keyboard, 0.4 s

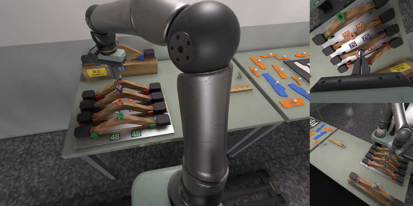R -170 398 461, 0 100 0, -97 0 25, 4. Base. Camera 626, 0 79 62, 100 0 0

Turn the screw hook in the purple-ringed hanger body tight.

> e51 x4
